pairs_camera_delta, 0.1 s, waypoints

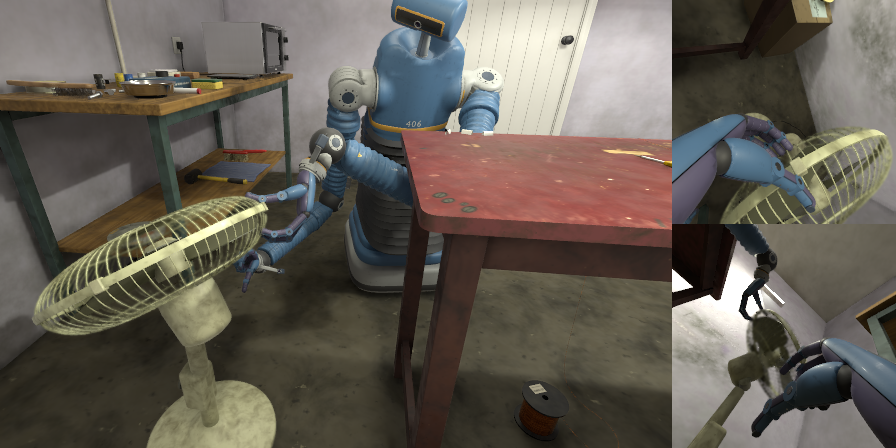R -288 167 1093, -6 52 -85, -1 -86 -52, 47, tips 15 -2 142, 15 85 142, 6 34 80, -9 31 71. L -160 -20 742, -85 34 -40, -35 -94 -6, 66, tips 14 1 143, 23 -78 142, 6 -82 141, -10 -81 137. Camera 928, 1 -90 -44

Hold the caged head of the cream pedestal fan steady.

R: position x=+0 y=+0 z=+0 rotation rx=+0.5 ry=+0.1 rz=-0.4 grip=-1 thumb thumb_x=+0 thumb_y=+0 thumb_z=+0 middle middle_x=+1 middle_y=+0 middle_z=+0 ring ring_x=+0 ring_y=+0 ring_z=+1 | L: position x=-7 y=-2 z=+1 rotation rx=-0.4 ry=-0.5 rz=+0.4 grip=-17 thumb thumb_x=+0 thumb_y=-5 thumb_z=+1 index index_x=+0 index_y=+2 index_z=-1 middle middle_x=+0 middle_y=+1 middle_z=+0 ring ring_x=+0 ring_y=+1 ring_z=+0
